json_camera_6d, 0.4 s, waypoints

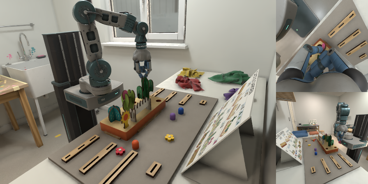R 30 -95 1009, 7 92 39, 81 17 -55, 1, tips 0 -10 157, -23 0 96, 0 11 158, 17 0 125. Base. Camera 477, -6 -92 -39
{"arm": {"position": [0.030, -0.095, 1.009], "rotation": [0.576, -0.355, 0.737, 0.815, 0.171, -0.554], "gripper": 0.001, "thumb": [0.000, -0.010, 0.157], "index": [-0.023, 0.000, 0.096], "middle": [0.000, 0.011, 0.158], "ring": [0.017, 0.000, 0.125]}, "base": [0.000, 0.000, 0.000]}

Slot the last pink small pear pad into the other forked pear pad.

{"arm": {"position": [-0.033, -0.094, 0.900], "rotation": [0.575, -0.345, 0.741, 0.815, 0.167, -0.555], "gripper": 0.000, "thumb": [0.000, -0.004, 0.154], "index": [-0.023, 0.000, 0.099], "middle": [0.000, 0.003, 0.154], "ring": [0.020, 0.000, 0.121]}, "base": [0.000, 0.000, 0.000]}
